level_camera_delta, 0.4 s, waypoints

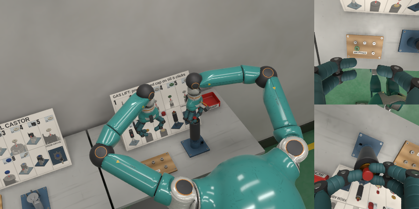R 76 1212 1179, 0 100 0, -68 0 -73, 9, tips 0 -14 129, 12 12 130, -12 12 130. L -125 1175 1081, 0 100 0, 93 0 37, 32, tips 0 25 129, 12 -24 130, -12 -24 130. Base. Camera 1404, -6 68 73, 100 8 0

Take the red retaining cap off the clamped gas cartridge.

R500496500500500499491t500512494i500490495m500490496 L500500500500500500499t500500500i500500500m500500500
